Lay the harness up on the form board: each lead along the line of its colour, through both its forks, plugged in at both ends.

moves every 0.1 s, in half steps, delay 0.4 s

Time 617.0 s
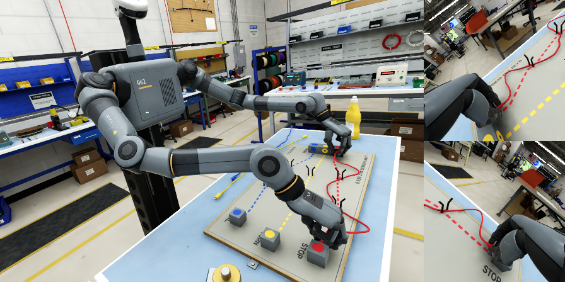C521 R547604344504600504584499446003t518539622i525559624m506559625r486543556e439554384 L608606444496600495433501574004t517466623i524446625m506446625r486457556e526554521

Rt504526487i499484494m500484492 Lt504471488i499516493m500515492
Rt501510497i500494499m500494498 L498498502t501490497i500506498m500505498
R498498500t500499500i500501500m500501500 Lt500501500i500499500m500499500
Rt500499500 L498500502i500499500
Rt500499499i500501499m500501499 Lt500501499i500499499m500499499
Rt500499499i500502499m500502499 Lt500501499i500499499m500498499
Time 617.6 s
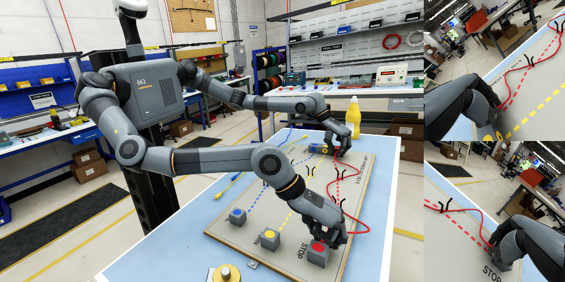C521 R547604344503600504584499445004t517539622i525559624m506559625r486543556e439554384 L608606444497600496432500574004t517466623i524446625m506446625r486457556e526554521

Rt500494500i500505500m500505500r500499502 Lt500505500i501494499m500493499r500501502
Rt500489501i501509500m500508500r500498505 Lt500510501i501486500m500486500r500501505
Ri501506500m500506500r500497506 Lt500507501i501488500m500489500r500502506
Ri500502500m500502500r500498507 Lt500502501i501494500m500495500r500502506
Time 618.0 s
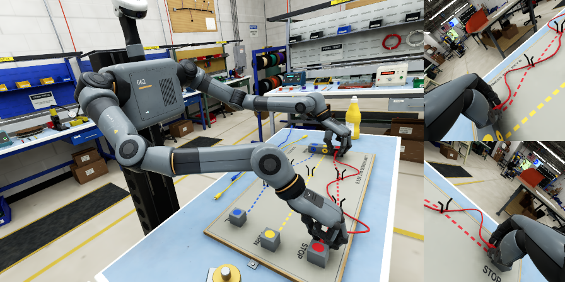C521 R547604344503600504584499445008t517537623i525561625m506561625r486543556e439554384 L608606444497600496432500574008t516469623i524444625m506444625r486457556e526554521

Rr500499505 Lr500501505
L500498500r500500504
R500492502r500500502 L498490498
R502482504 L496478498
